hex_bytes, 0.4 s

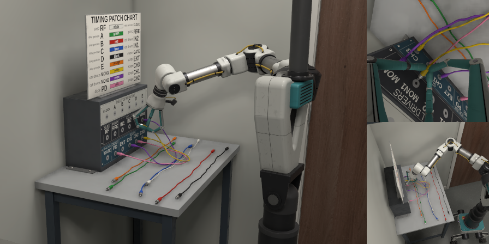R -154 573 1945, -32 91 26, -11 24 -96, 5, tips 0 -11 165, 4 6 165, -5 7 166. Base. Camera 656, 1 26 97, 100 -2 0

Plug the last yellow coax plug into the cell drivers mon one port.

79E81581F7F281C81EFFF8007AA83985983484D7A683484D800800800
